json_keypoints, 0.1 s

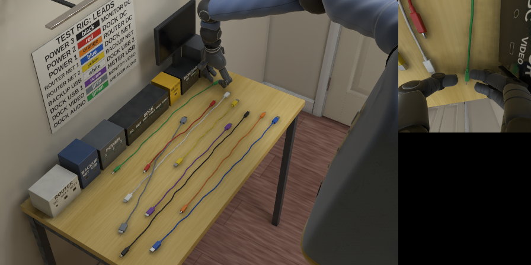R 854 -660 21, -1 -20 -98, 96 -26 4, 27, tips 0 -25 159, 15 18 159, -15 31 161. Base. Camera -13 810 1370, 39 -61 -69, -84 -55 0
{"arm": {"points": [855.0, -635.8, 138.6, 831.4, -654.0, 20.0, 876.4, -666.0, 22.1], "thumb": [0.0, -24.6, 158.7], "index": [15.2, 17.7, 159.2], "middle": [-15.2, 31.4, 160.8]}, "base": [0.0, 0.0, 0.000]}

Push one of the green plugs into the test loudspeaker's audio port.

{"arm": {"points": [867.0, -634.6, 128.8, 836.6, -651.4, 11.4, 883.8, -663.7, 11.1], "thumb": [0.0, -24.7, 159.4], "index": [15.2, 25.7, 160.2], "middle": [-15.2, 27.4, 160.9]}}
